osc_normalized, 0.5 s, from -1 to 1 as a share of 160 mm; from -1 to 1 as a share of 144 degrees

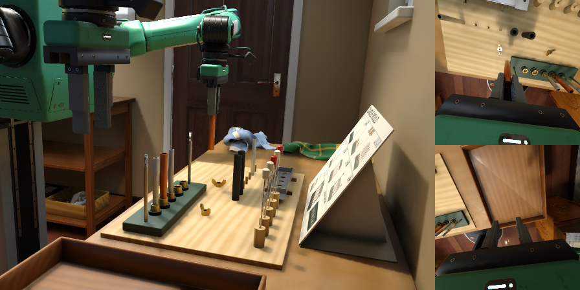R 485 -476 294, 0 0 -100, -6 -100 0, 34. L 477 102 238, 0 0 -100, 1 -100 0, 16. Base. Camera 778 -922 387, -26 94 -22, 96 28 4

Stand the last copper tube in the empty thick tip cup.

[0.000, -0.002, -0.001, 0.000, 0.000, 0.000, 0.39, -0.239, -0.654, -0.301, 0.000, 0.000, 0.000, 1.00, 0.000, 0.000, 0.000]
